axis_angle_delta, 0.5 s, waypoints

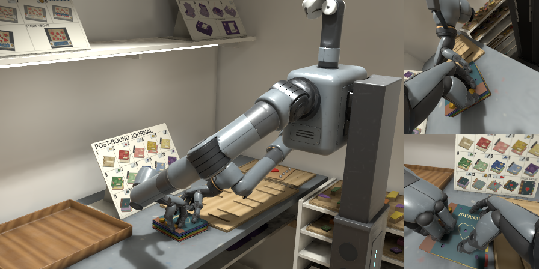R 450 182 46, 9 51 -85, 97 -23 -4, 54, tips 19 -2 123, 28 94 125, 6 44 74, -13 41 65. L 427 269 47, -2 -4 -100, 13 99 -4, 13, tips 19 -32 123, 25 -59 122, 6 -65 122, -13 -40 64. Base. Camera -516 1481 806, 55 -79 -27, -82 -58 3

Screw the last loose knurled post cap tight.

right position: 0.1 -0.1 -0.8; rotation: -0.98 0.13 -0.12 0.6; gripper: 5.2; thumb: -0.3 0.1 0.0; index: 0.0 -0.2 0.0; middle: 0.0 0.0 0.0; ring: 0.0 0.0 0.0
left position: 0.0 0.1 -0.6; rotation: -0.02 -0.02 1.00 9.0; gripper: 0.0; thumb: 0.2 -3.2 -1.3; index: -0.1 1.0 -0.3; middle: 0.0 1.3 -0.4; ring: 0.0 0.0 0.0
base: 0.0 0.0 0.0
